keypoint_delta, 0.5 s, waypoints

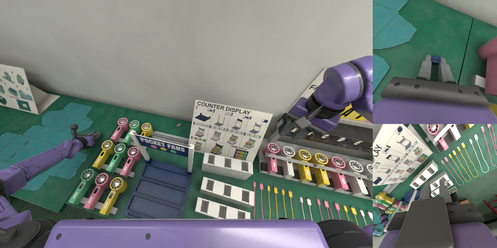R 330 389 236, 0 100 0, 71 0 -71, 24. L -551 740 452, 0 63 78, 100 1 -1, 22. Base. Head 0 54. Camera 761, 0 81 58, 100 0 0

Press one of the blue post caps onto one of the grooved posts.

R500500500 L509469502476503498518502498 B500500500
